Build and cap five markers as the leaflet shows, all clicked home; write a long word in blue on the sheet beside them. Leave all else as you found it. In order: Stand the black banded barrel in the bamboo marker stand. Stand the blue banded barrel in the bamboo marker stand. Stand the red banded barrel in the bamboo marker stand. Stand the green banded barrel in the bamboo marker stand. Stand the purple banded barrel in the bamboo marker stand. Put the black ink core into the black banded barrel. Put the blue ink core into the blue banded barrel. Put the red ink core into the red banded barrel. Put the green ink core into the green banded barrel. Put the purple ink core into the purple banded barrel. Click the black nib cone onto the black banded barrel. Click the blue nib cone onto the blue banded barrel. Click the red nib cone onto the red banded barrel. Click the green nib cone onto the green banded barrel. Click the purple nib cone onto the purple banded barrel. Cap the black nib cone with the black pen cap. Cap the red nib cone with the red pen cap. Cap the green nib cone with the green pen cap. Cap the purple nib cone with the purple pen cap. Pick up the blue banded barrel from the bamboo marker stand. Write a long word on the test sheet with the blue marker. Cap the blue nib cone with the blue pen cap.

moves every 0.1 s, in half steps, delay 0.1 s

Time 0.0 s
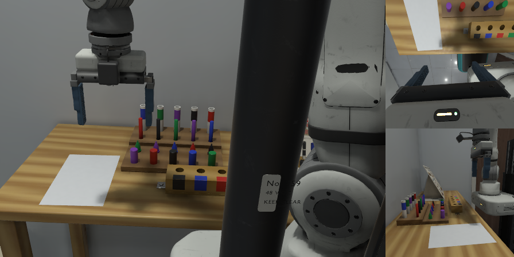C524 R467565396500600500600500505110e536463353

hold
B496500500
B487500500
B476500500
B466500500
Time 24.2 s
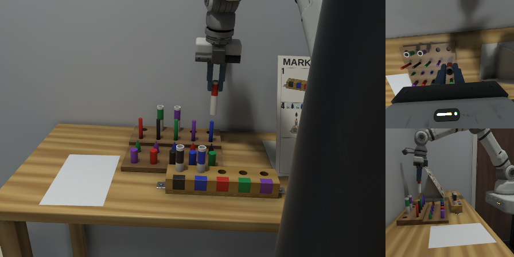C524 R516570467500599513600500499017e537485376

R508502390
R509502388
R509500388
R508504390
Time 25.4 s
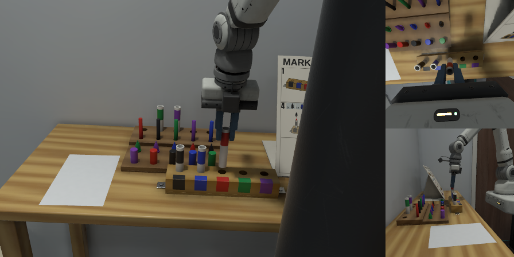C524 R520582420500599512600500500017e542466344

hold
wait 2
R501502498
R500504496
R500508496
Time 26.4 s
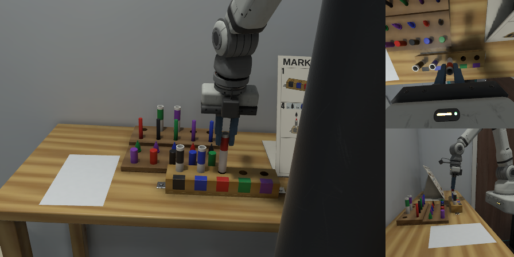C524 R520585419500599512600500499017e542467345

R500510500
R500508500
hold
hold
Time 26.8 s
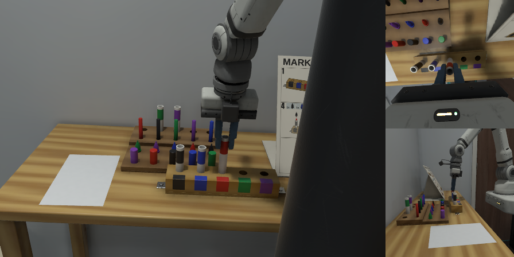C524 R520587419500599512600500499017e541467346

hold
R500512500
R500526500
R500534500
R500528500500500500513
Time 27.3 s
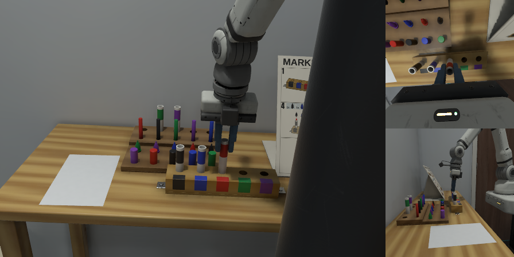C524 R520591419500599512600500499017e540469349

R501516498
hold
hold
hold
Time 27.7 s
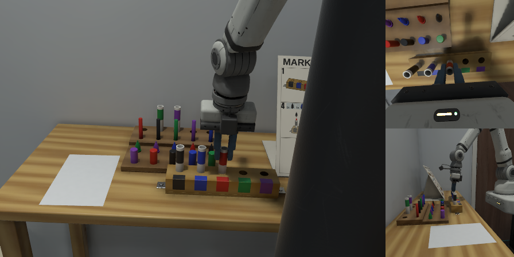C524 R520594419500599512600500499017e540469351

hold
hold
hold
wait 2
R500474500
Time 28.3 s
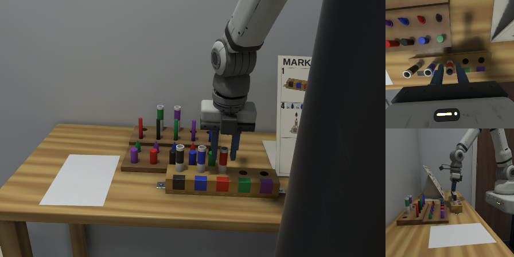C524 R520594419500599512600500499030e540469351

R496450505500500500503
R482446525
R466458551
R451476573500500500500
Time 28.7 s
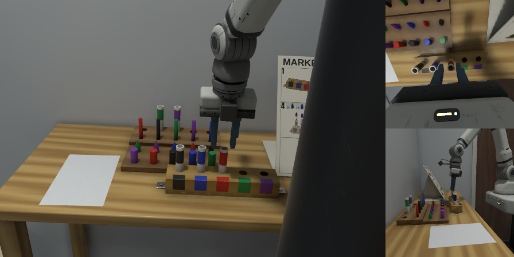C524 R518585421500599512600500499030e541468347

R442488585
R438494590
R437496592
R437496592
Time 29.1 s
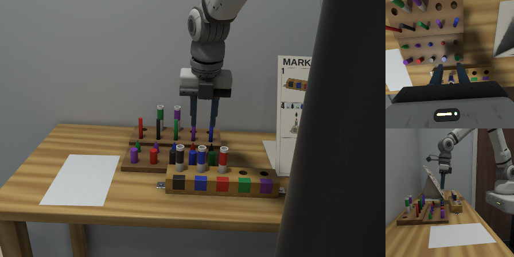C524 R507582438500599512600500499033e535474359

R439496592
R437496592
R438494590
R438494590
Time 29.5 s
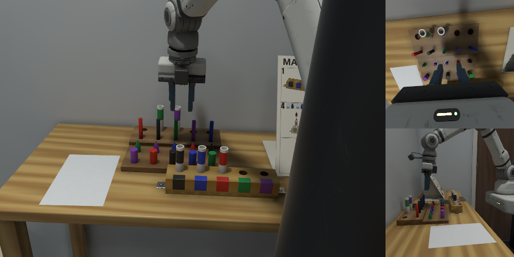C524 R493580458500599511600500499033e526486374

R441498587
R455512566
R472526541
R489522517
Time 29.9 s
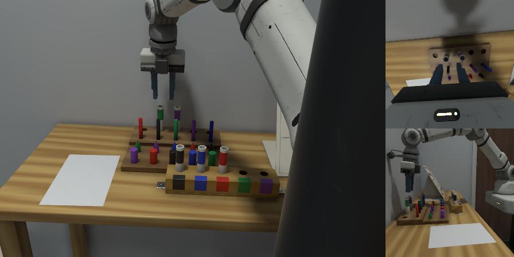C524 R481581476501599511600500499033e519502387

R496512505
hold
hold
R500500500
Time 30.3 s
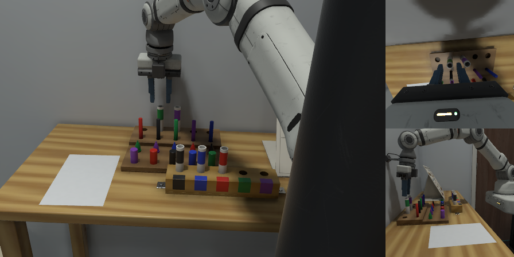C524 R479584478500599512600500499033e517506389

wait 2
R501520498
R501538498
R500544500
R500540500
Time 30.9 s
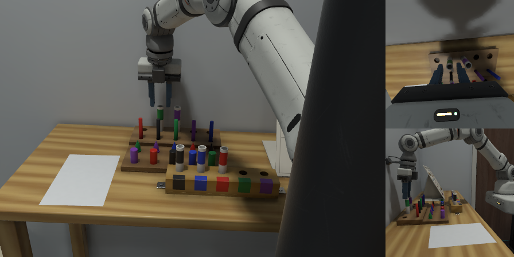C524 R479588478500599512600500499033e517507390

R500524500
hold
hold
R501498498500500500467
hold
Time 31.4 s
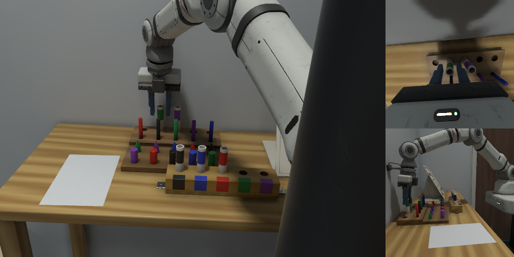C524 R479594478500599512600500499033e517508391

hold
hold
hold
R500500500
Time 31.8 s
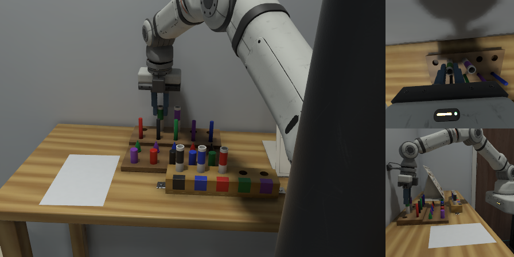C524 R479594478500599512600500499017e517508391

hold
hold
R500474500
R500446500
R500418500
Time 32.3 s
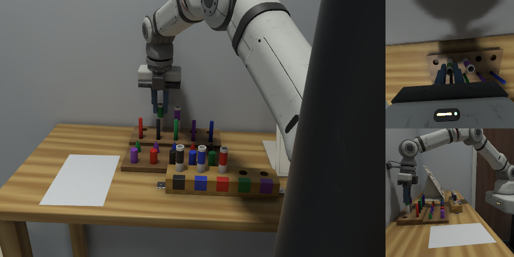C524 R479590478500599512600500499017e517508390

R505406493
R523414474
R545436451
R562466432
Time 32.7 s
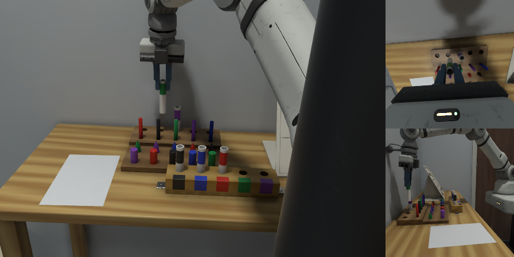C524 R483572474500599512600500499017e519500385

R570488422
R572500418
R571500420
R571500420
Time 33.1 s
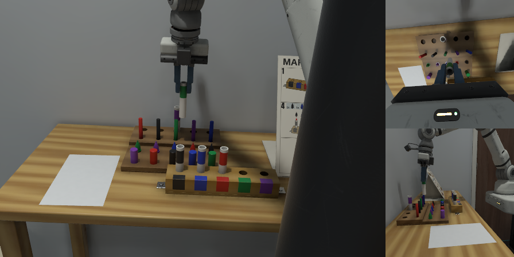C524 R499570456500599513600500500017e531480367

R574500419
R572500418
R571500420
R571500420
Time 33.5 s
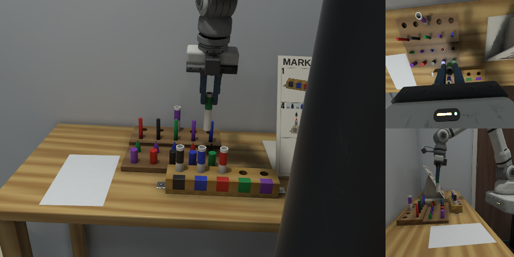C524 R515570438500599513600500500017e540470352

R573504421
R570516424
R560532433
R538546457
